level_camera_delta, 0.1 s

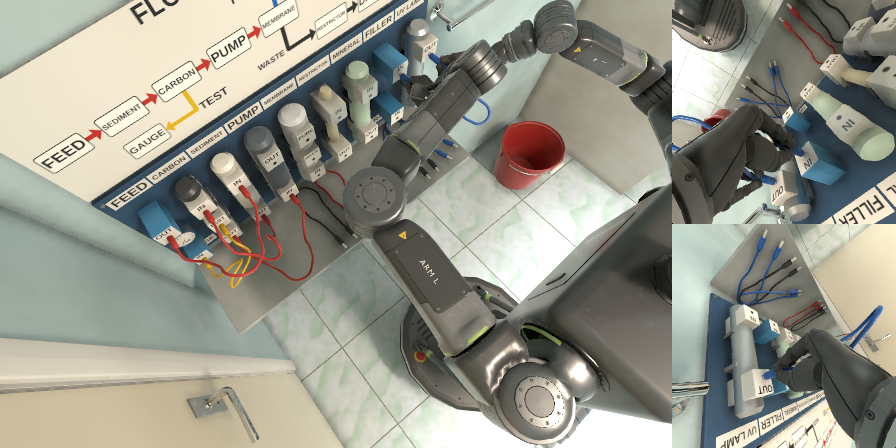R 178 668 656, -85 12 51, -20 82 -54, 0, tips 14 41 124, 23 49 125, 6 57 126, -10 41 64, -21 39 58. L 101 668 598, -41 34 85, -4 -94 35, 0, tips 13 -38 124, 24 -48 125, 6 -52 125, -10 -40 64, -21 -39 58. Base. Camera 972, -10 92 37, 99 11 0

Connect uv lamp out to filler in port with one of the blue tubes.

R491501516500501500500t502508498i499498499m500494498r500500500l500500500 L485500512500499500500t503493498i499504499m500505498r500500500l500500500 B500500500
